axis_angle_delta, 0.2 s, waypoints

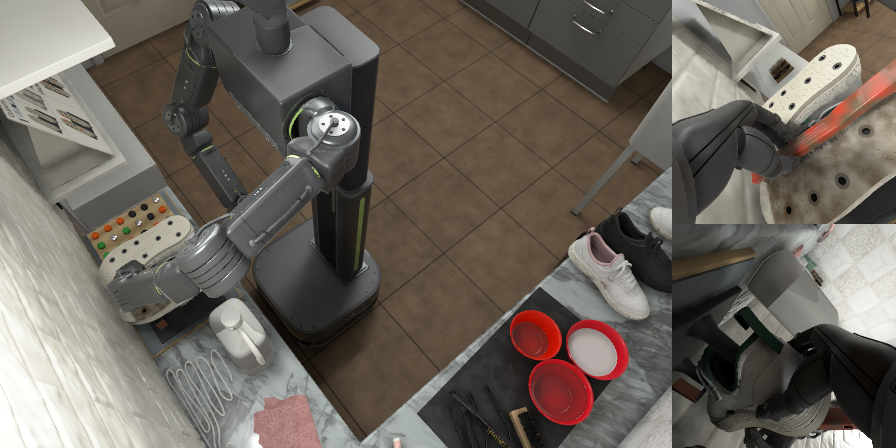R 377 55 124, 100 1 7, -1 100 0, 65, tips 13 -2 105, 18 74 106, 4 78 106, -10 79 102, -23 76 91. L 510 32 194, -4 0 -100, -1 100 0, 14, tips 13 -26 105, 22 -51 105, 5 -53 105, -9 -36 47, -18 -35 43. Base. Camera 417 661 1271, -30 -39 -87, -79 61 0

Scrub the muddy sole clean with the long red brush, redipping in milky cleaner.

right position: 0.1 0.0 0.0; rotation: -0.57 0.14 -0.81 0.3; gripper: 5.0; thumb: -0.4 3.7 -0.4; index: -0.1 -1.7 -0.2; middle: 0.0 -0.9 -0.1; ring: 0.0 -0.5 0.0; little: 0.2 -0.3 0.1
left position: 0.1 0.1 0.0; rotation: -0.07 0.95 -0.31 0.2; gripper: 0.0; thumb: 0.3 -2.3 -0.8; index: -0.3 1.2 -0.4; middle: 0.0 1.0 -0.4; ring: 0.0 0.1 0.0; little: 0.0 0.0 0.0
